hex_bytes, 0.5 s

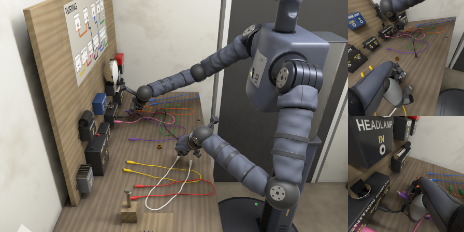R -226 739 1276, -42 91 0, 0 0 100, 0, tips 17 39 105, 18 61 107, 6 44 63, -10 43 56, -22 42 51. L 79 733 935, 23 94 26, 76 -1 -65, 15, tips 17 -25 107, 17 -68 108, 6 -43 74, -10 -40 66, -21 -39 59. Base. Camera 781, 1 51 86, 100 -1 0

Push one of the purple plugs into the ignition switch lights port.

83E7FE83C800800800FFF800800800800800800800800800800800800800800800800800800800800800D78800800800800800800800800800800800800800800800800800800
